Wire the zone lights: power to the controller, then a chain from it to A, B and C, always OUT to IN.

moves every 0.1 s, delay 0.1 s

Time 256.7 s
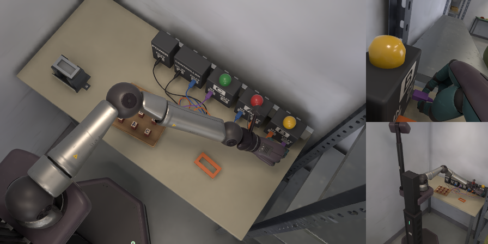C573 R585852336545587522577475441003t515534624i516559626m506544565r490540558l479540552e462774350

Rr500501499l500501499
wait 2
R499499500t503523491i504478490m500500501r499501500l500500501
R498498502t505536482i507465481m500499502
R498498505t506542477i509460475m500500501
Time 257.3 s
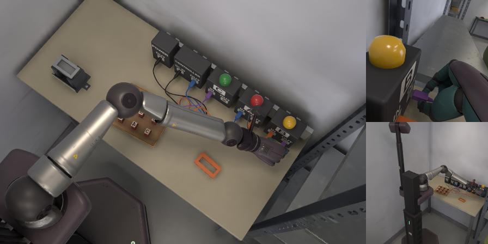C573 R585852336545587522577475441003t515534624i516559625m507545563r490542557l478541552e462774350

R499498507i509460475r500501500l500500499
R499498508t506541477m500500499r500501499
R500498509i509459474m500500499
hold
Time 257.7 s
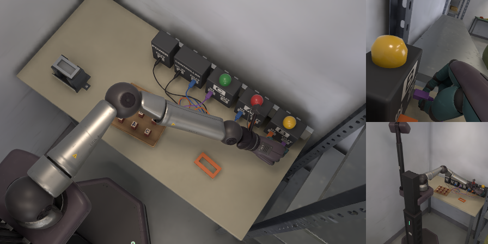C573 R585852336545587521577475441000t514537624i515560626m507545563r490543556l478541551e461776351

Rt507538478i510457473
hold
hold
R501498508
R501498510
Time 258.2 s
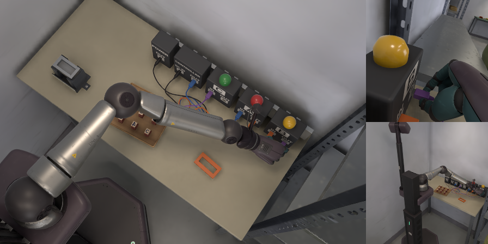C573 R585852337545587521577475441000t514538623i515561626m507545563r490543556l478541551e460777351

R502499513t507536479l501501500
R502499515
R502499516
R502498516t509534481i511454471
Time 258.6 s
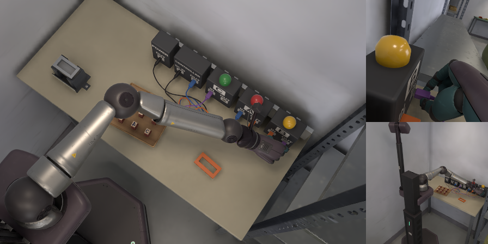C573 R585852337545587520576475440000t512540622i515563626m507545563r490543556l478542551e460778352

R502498515
Rt509535480i510454474
hold
hold
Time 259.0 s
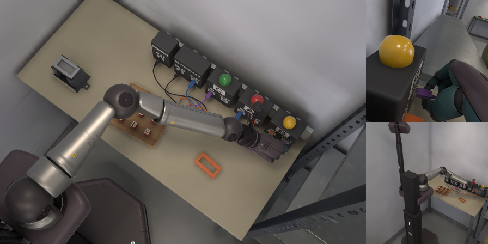C573 R585852338545587520576475440000t510542621i515565626m507545563r490543556l478542551e459780352

hold
hold
R501497512
R500497513
R499498515
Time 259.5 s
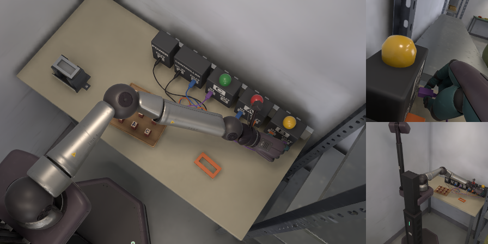C573 R585852339545587520576475440000t509545620i514567626m507545563r490543556l478542551e459780352

R498498516
R498498517
R499497517
hold
